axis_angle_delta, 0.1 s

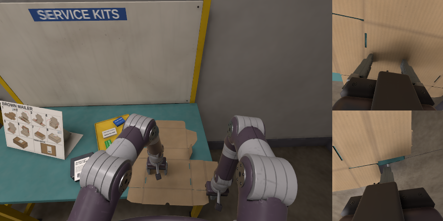R 308 -228 11, -1 0 -100, -2 -100 0, 0. L 429 57 15, -1 0 -100, -2 -100 0, 80. Base. Camera 21 0 891, 72 1 -70, 2 -100 0

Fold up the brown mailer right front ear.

right position: 0.4 0.8 -0.2; rotation: 0.02 1.00 0.00 0.1
left position: 0.0 0.0 -0.8; rotation: 0.59 0.81 -0.06 0.4; gripper: 8.0
base: 0.0 0.0 0.0
